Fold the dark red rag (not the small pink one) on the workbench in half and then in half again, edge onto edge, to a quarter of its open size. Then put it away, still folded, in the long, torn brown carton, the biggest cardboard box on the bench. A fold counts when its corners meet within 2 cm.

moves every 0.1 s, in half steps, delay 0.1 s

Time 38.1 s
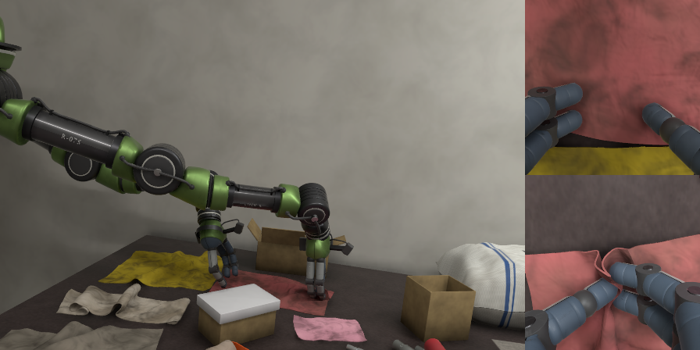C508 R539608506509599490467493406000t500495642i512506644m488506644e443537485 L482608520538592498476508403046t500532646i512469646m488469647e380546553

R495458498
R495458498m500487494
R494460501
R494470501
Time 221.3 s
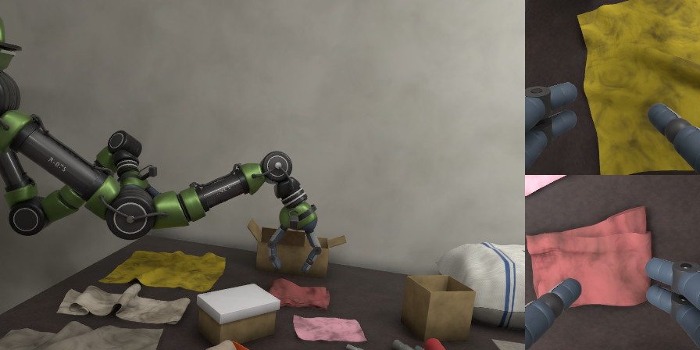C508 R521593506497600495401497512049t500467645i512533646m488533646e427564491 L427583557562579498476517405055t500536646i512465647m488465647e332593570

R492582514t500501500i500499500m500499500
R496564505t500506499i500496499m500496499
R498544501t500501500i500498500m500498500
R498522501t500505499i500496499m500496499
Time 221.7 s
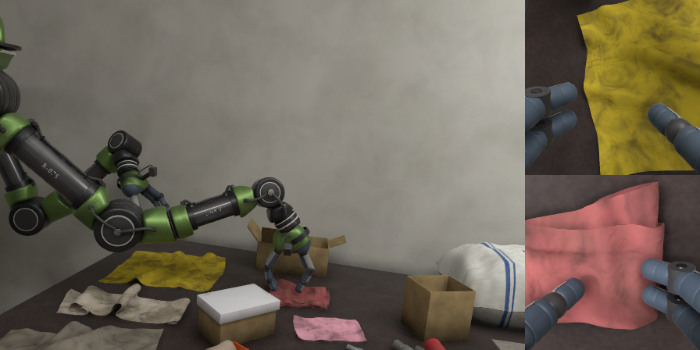C508 R520607508499600501401499510041t500471645i512529646m488530646e421571490 L427583557562579498476517405055t500536646i512465647m488465647e332593570

Rt500499501i500499501m500499501
hold
hold
Rt500498500
Rt500498500i500501500
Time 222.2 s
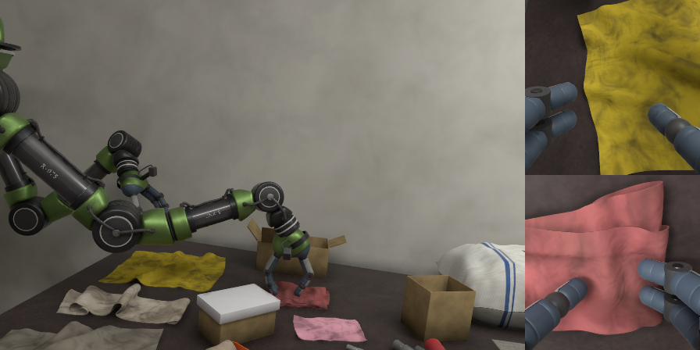C508 R520609508499600501401499510039t500471645i512528647m488528647e421571490 L427583557562579498476517405055t500536646i512465647m488465647e332593570

R497502499
Rt500504500i500495500m500494500
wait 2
Rt500505500i500495500m500494500
Ri500495500m500494500
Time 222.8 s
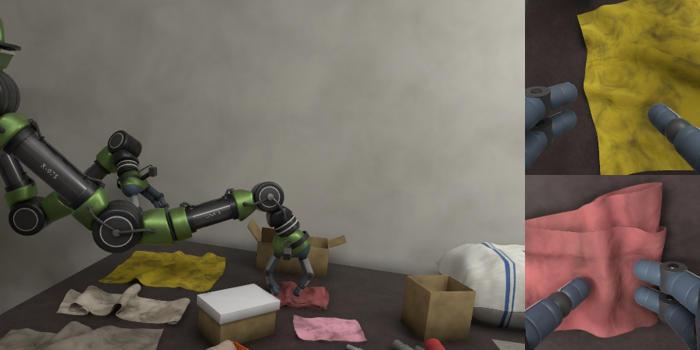C508 R520609508499600501401499510032t500474645i512524647m488524647e421571490 L427583557562579498476517405055t500536646i512465647m488465647e332593570

Rt500504500i500495500
Rt500504500i500495500m500494500
Rt500504500i500495500m500494500
Rt500504500i500495500
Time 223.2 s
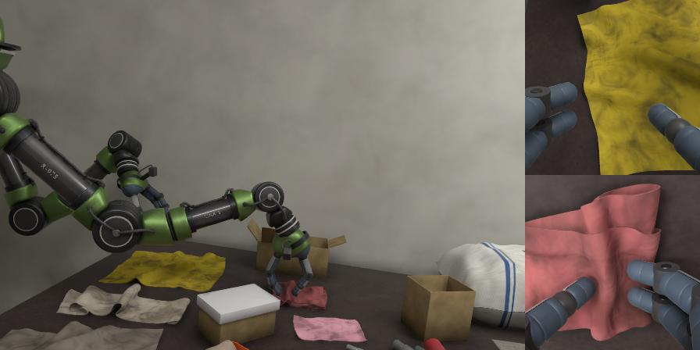C508 R520609508499600501401499510023t500479645i512519647m488518647e421571490 L427583557562579498476517405055t500536646i512465647m488465647e332593570

Rt500504500i500495500m500494500
Rt500505500i500495500m500494500
Ri500495500
Rt500505500i500496500
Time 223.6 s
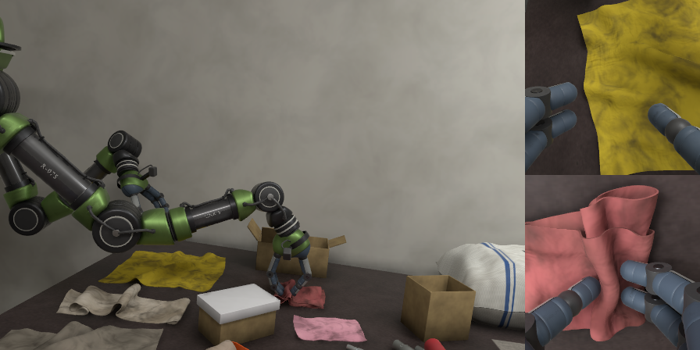C508 R520609508499600501401499510013t500483645i512514647m488513647e421571490 L427583557562579498476517405055t500536646i512465647m488465647e332593570

Rt500505500i500497500
Rt500503499i500497499m500496499
Rt500510495i500491496m500489496
Rt500516492i500486494m500484493
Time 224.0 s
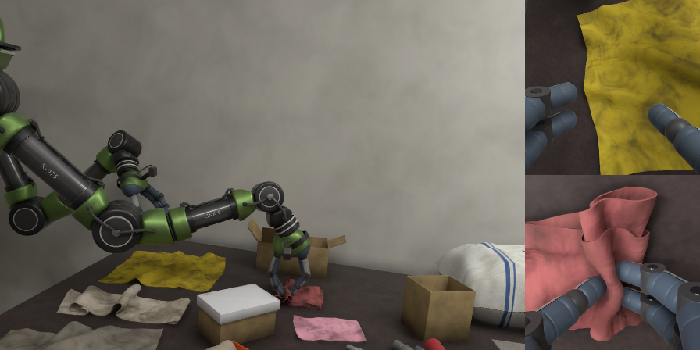C508 R520608508500600501401499510007t500487645i512511647m488510647e421571490 L427583557562579498476517405055t500536646i512465647m488465647e332593570

Rt500513494i500489496m500488495
Rt500511496i500492497m500490496
Rt500510496i500493497m500491496
Ri500494498m500492497
Rt500509497
Rt500508497i500495498m500493497
hold
Rt500507497
Ri500496499m500494498
Rt500506498
R497498499
R500488500
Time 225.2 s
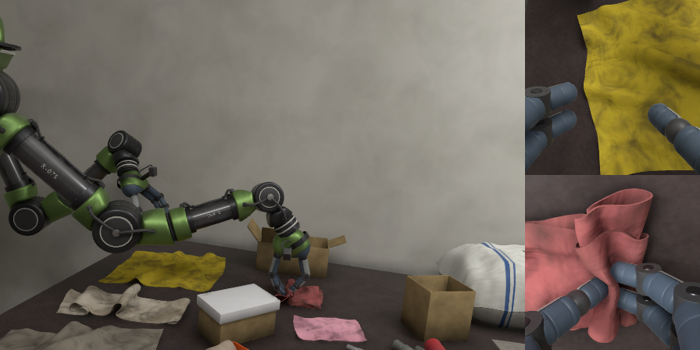C508 R520609508499600501401499510001t500489644i512507646m488507646e421572490 L427583557562579498476517405055t500536646i512465647m488465647e332593570

R502474499m500495498
R505458502499500498500t500505498i500497498
R508444502500500496500i500497499
R515432506499500489500t500504499m500496499
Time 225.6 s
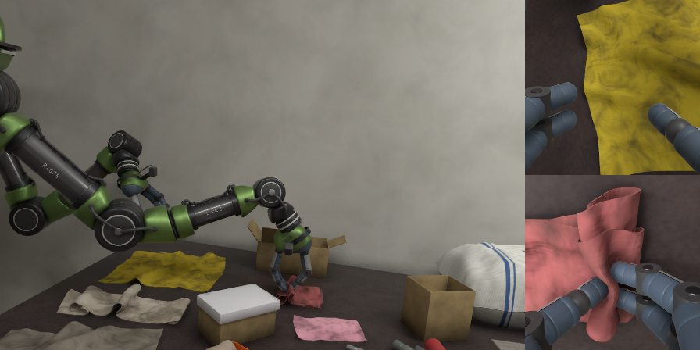C508 R521605508500600501401500510001t500489644i512507646m488507646e422571490 L427583557562579498476517405055t500536646i512465647m488465647e332593570

R523420508499500485500
R527414512498500480500i500497499
R529412516497500479500
R529418520497500479500t500503499i500498499m500497499
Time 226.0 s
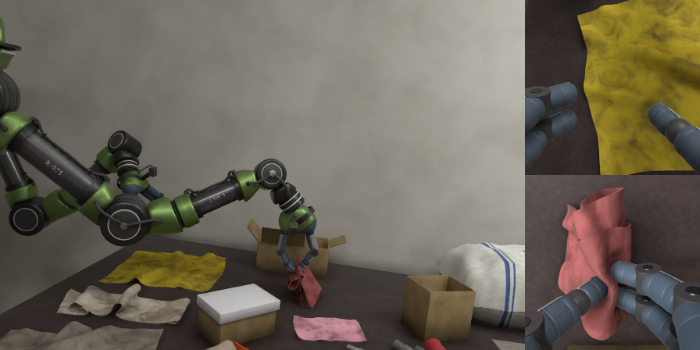C508 R525592509508600500401508510001t500489645i512507646m488507646e424568491 L427583557562579498476517405055t500536646i512465647m488465647e332593570

R531420524497500479500t500502499i500499500
R531422524499500478500m500498499
R527428524500498479500t500501500
R519448517499498485500i500499500
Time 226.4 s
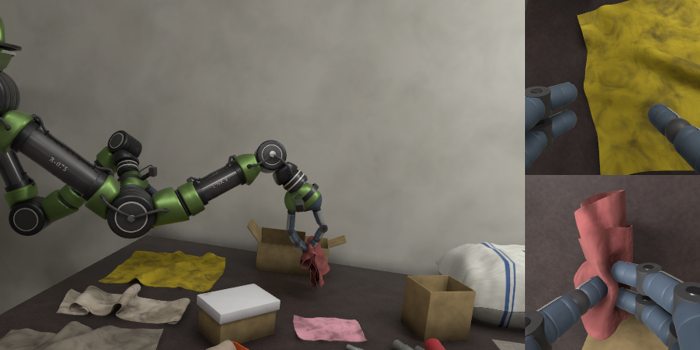C508 R531579513520598498403520510002t500488645i512508646m488507646e427564494 L427583557562579498476517405055t500536646i512465647m488465647e332593570

R508472511
Rm500499500
hold
Ri500499500
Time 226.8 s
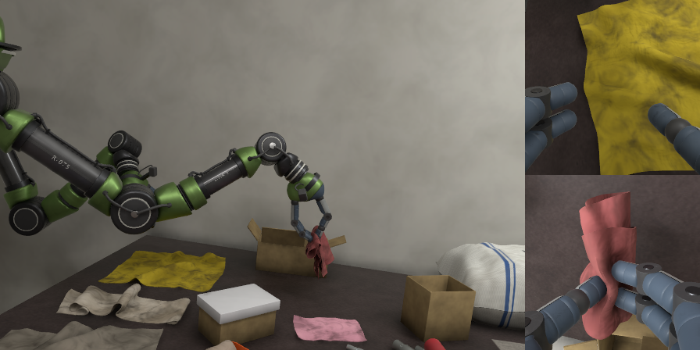C508 R534574515525597498404525509003t500488645i512508647m488507647e428562495 L427583557562579498476517405055t500536646i512465647m488465647e332593570

Rt500501500
hold
hold
hold
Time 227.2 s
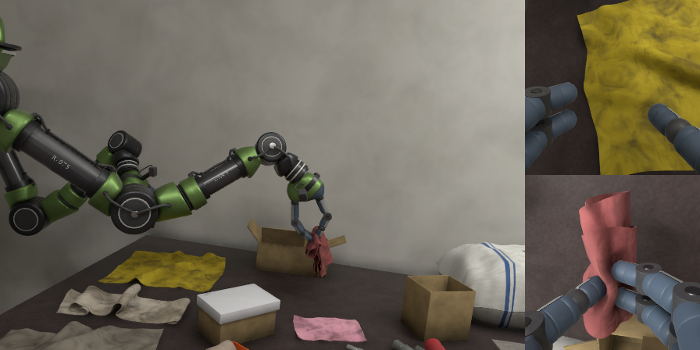C508 R534574515525597498404525509003t500488646i512508647m488507647e428562495 L427583557562579498476517405055t500536646i512465647m488465647e332593570

hold
hold
hold
hold
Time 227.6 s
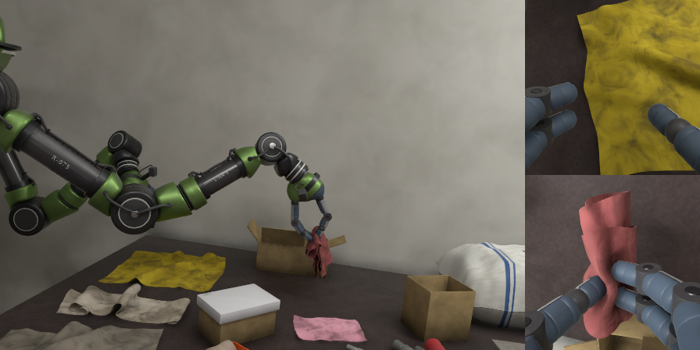C508 R534574515525597498404525509003t500488646i512508647m488507647e428562495 L427583557562579498476517405055t500536646i512465647m488465647e332593570

hold
hold
hold
hold
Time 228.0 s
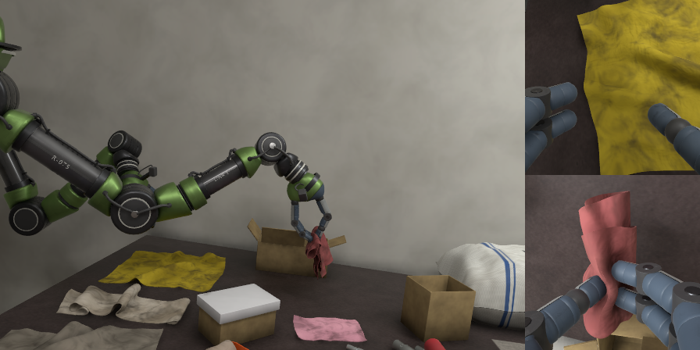C508 R534574515525597498404525509003t500488646i512508647m488507647e428562495 L427583557562579498476517405055t500536646i512465647m488465647e332593570

hold
hold
hold
hold
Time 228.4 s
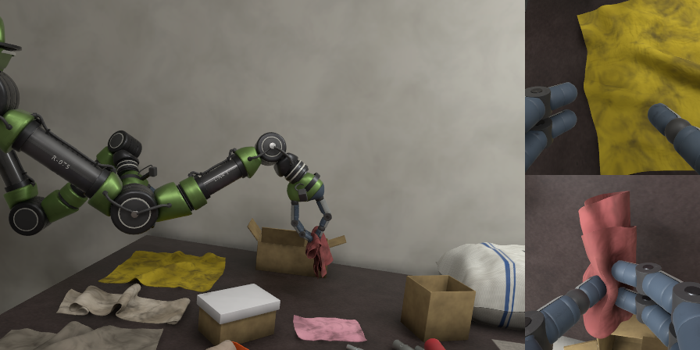C508 R534574515525597498404525509003t500488646i512508647m488507647e428562495 L427583557562579498476517405055t500536646i512465647m488465647e332593570

hold
hold
R505474522500500496500
R512452543501500493500
R515436565500500488500
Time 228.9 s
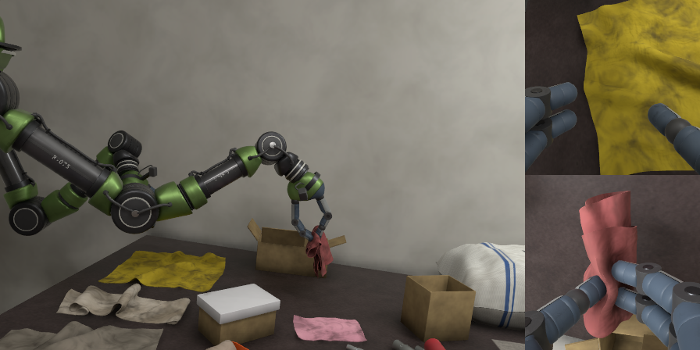C508 R534573516526597498404526509003t500488646i512508647m488507647e428562496 L427583557562579498476517405055t500536646i512465647m488465647e332593570

R513440573500498488500
R508452580499498489500
R504464587499498489500
R498478592499500489500
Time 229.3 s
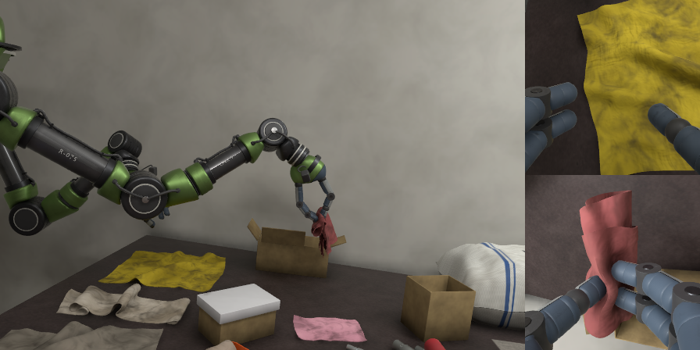C508 R537564528532595498406532508003t500488646i512508647m488507647e430555502 L427583557562579498476517405055t500536646i512465647m488465647e332593570

R494488597500500488500
R490494599500500491500
R490496599500500491500
R489502593500500491500
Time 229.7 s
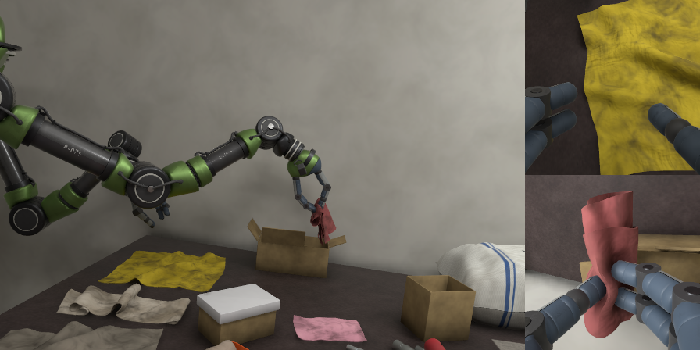C508 R537562544537593497407537508003t500487646i512508647m488507647e429551510 L427583557562579498476517405055t500536646i512465647m488465647e332593570

R491508583501498490500
R493520563500498491500
R497530545
R500542525499500494500
